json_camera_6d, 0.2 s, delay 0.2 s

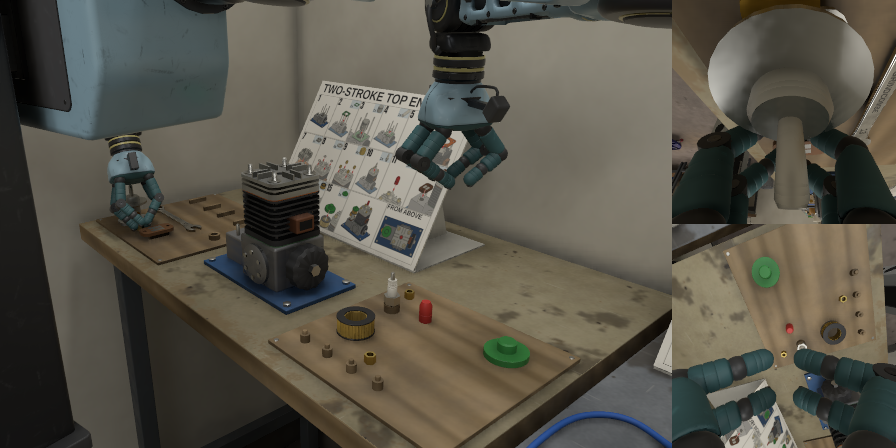R 143 -44 753, 0 94 35, -93 13 -36, 14, tips 19 -15 109, 19 15 109, -19 15 109, -19 -15 109. L -372 -6 1151, 24 97 -9, 86 -17 48, 8, tips 19 12 131, 19 -12 131, -19 -4 131, -19 7 130. Base. Camera 412, 0 -94 -34
{"right": {"position": [0.143, -0.044, 0.753], "rotation": [0.379, 0.323, -0.867, -0.925, 0.131, -0.356], "gripper": 0.014, "thumb": [0.019, -0.015, 0.109], "index": [0.019, 0.015, 0.109], "middle": [-0.019, 0.015, 0.109], "ring": [-0.019, -0.015, 0.109]}, "left": {"position": [-0.372, -0.006, 1.151], "rotation": [-0.448, 0.195, 0.872, 0.861, -0.171, 0.480], "gripper": 0.008, "thumb": [0.019, 0.012, 0.131], "index": [0.019, -0.012, 0.131], "middle": [-0.019, -0.004, 0.131], "ring": [-0.019, 0.007, 0.130]}, "base": [0.000, 0.000, 0.000]}

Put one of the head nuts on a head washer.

{"right": {"position": [0.143, -0.044, 0.753], "rotation": [0.379, 0.324, -0.867, -0.925, 0.131, -0.356], "gripper": 0.014, "thumb": [0.019, -0.015, 0.109], "index": [0.019, 0.015, 0.109], "middle": [-0.019, 0.015, 0.109], "ring": [-0.019, -0.015, 0.109]}, "left": {"position": [-0.373, -0.011, 1.149], "rotation": [-0.449, 0.197, 0.871, 0.860, -0.168, 0.482], "gripper": 0.000, "thumb": [0.019, 0.002, 0.127], "index": [0.019, 0.004, 0.124], "middle": [-0.019, 0.010, 0.123], "ring": [-0.019, -0.007, 0.123]}, "base": [0.000, 0.000, 0.000]}
